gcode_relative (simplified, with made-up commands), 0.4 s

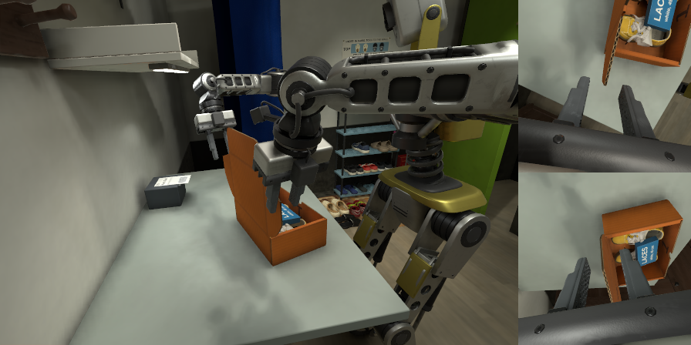R 563 -133 195, -9 39 -92, -98 -21 0, 36. L 494 215 196, 6 -35 -94, -98 -19 0, 36. Base. Camera 617 600 412, -20 -91 -36, -97 24 -7

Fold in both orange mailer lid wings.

T1 G91 G1 X-3.0 Y14.3 Z-30.5 A-2.2 B-0.5 C-0.3 S0.0
T2 G91 G1 X-1.2 Y-12.5 Z-30.5 A4.3 B0.6 C0.8 S0.0
